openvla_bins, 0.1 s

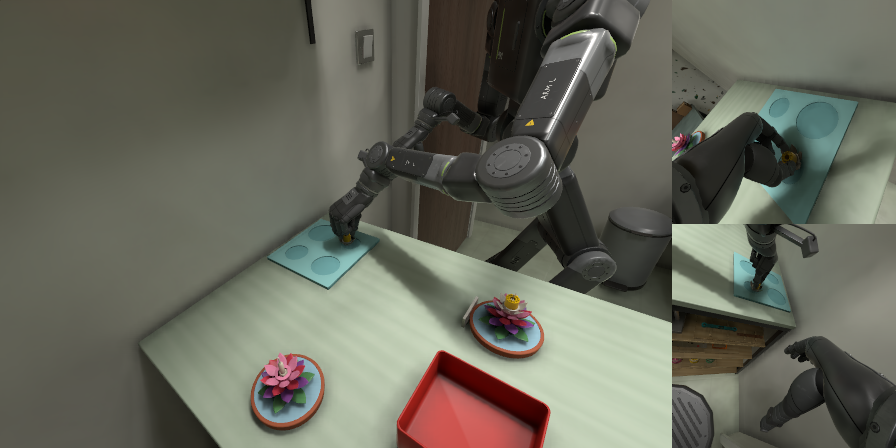R 226 -163 971, 9 84 53, -95 23 -20, 96, tips 15 -12 123, 21 106 124, 4 106 125, -13 107 122, -28 104 102. L 26 25 815, 7 80 60, 95 -24 21, 6, tips 15 -31 124, 16 -60 125, 6 -44 70, -10 -40 61, -21 -40 55. Base. Camera 492, -10 -84 -53

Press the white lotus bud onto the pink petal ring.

128 128 128 128 128 128 255 128 128 128 128 128 128 128 128 128 128 128 128 128 128 128 128 128 128 128 128 128 0 127 129 128 128 128 128 128 128 127 128 128 127 128 128 127 128 128 128
